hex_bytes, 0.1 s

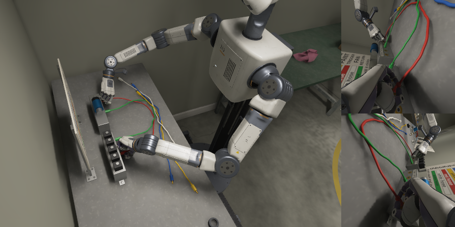R -288 990 897, -46 86 -22, 44 0 -90, 2, tips 18 34 106, 18 58 107, 6 45 62, -10 43 55, -22 42 51. L -139 990 567, -47 85 -24, 46 0 -89, 2, tips 19 -34 106, 18 -58 107, 7 -45 63, -10 -43 56, -22 -42 51. Base. Camera 1026, 7 76 64, 100 -9 0

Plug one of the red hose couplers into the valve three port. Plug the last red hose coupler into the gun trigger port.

800800800800800800FFF8007DA819800826819800800800800800800800800800800800800800800800FFF800800800800800800800800800800800800800800800800800800
